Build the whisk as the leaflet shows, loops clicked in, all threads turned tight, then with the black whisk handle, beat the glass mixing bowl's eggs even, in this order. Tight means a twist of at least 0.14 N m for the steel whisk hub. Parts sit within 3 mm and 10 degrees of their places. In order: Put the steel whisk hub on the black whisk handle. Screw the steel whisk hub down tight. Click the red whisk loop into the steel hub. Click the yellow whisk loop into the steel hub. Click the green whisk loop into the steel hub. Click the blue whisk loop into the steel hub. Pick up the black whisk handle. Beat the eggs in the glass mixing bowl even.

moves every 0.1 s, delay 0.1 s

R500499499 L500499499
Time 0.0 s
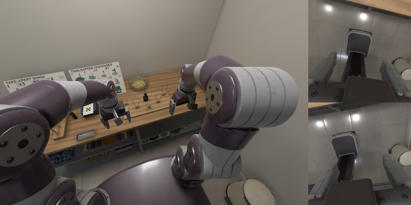C550 R532623342500600500594500535094e531532282 L453627325500600499594500535094e446534266 E480550

R500497499 L500497499
R499492499e500493500 L500492499e500493500
R499485499e500485500 L499485499e500485501
R500478499e500479500 L499479499e500479500
R500473499e500478498 L500474499e500478498
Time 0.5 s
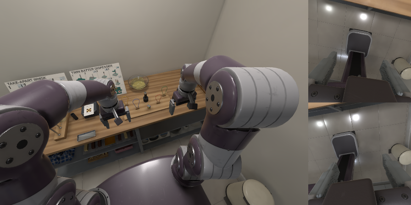C550 R532622342500600500594500535094e531533282 L453627325500600499593501535094e446535266 E480550

R500473499e500478498 L500473499e500478498
R500477499e500479499 L500476499e500478499
R500480499e500479500 L500479499e500479500
R499479499e500479500 L500479499e500479500
R499479499e500479501 L499480499e500479500
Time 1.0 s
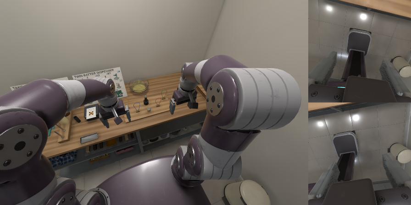C550 R532621342500600500594500535094e531531281 L453625325500600499593500535094e446534265 E480550

R499478499e500479500 L499479499e500479500
R500479499e500479500 L500478499e500479500
R500478499e500479500 L500478499e500479500
R500479499e500479500 L500479499e500479500
R500482499e500479501 L499482499e500480501
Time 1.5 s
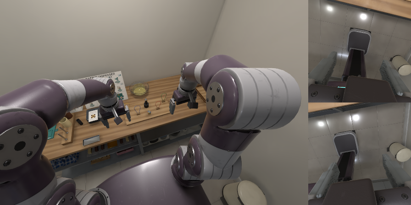C550 R532621342500600500594500535094e531533281 L453625325500600499593500535094e446535266 E480550

R499488499e500482503 L499488499e500483503
hold
hold
R500499499
hold
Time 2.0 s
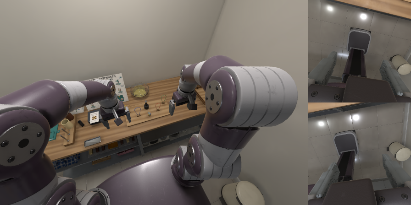C550 R532623342500600500594500535094e531532282 L453627325500600499593501535094e446534266 E480550

hold
B501499500
L500499499 B503495500
B507488500
B513479499
B518471499
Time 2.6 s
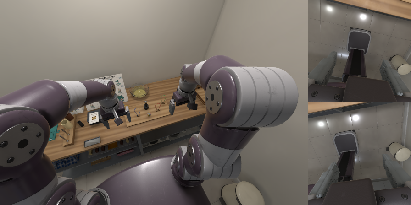C550 R532623343500600501594500535094e532532283 L453627325500600500593500535094e447534268 E480550

B522464499
B525458499
B529451498
B532446498
B534443499
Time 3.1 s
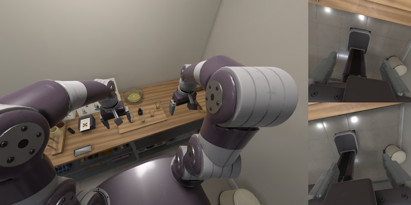C550 R532623342500600501594500535094e532532283 L453627325500600500594500535094e446534267 E480550

B537440499
B537439498
R500499500 B538438498
B537439498
B536441498
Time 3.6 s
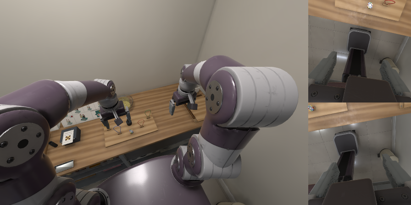C550 R532623342500600500594500535094e531532282 L453627325500600499593501535094e446534266 E480550

B533444498
B531449499
B529453499
B525459499
B520466499
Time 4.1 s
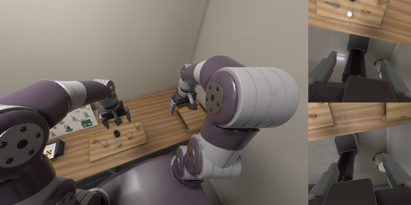C550 R531623342500600500594500535094e530531281 L452627324500600499593501535094e445534265 E480550

B516473499
B512481499
B506490500
hold
hold
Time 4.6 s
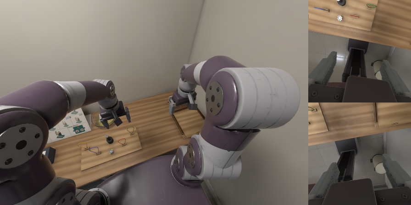C550 R531623341500600500594500535094e530531280 L452627324499600499593501535094e444534264 E480550

hold
hold
hold
E501500
E516501
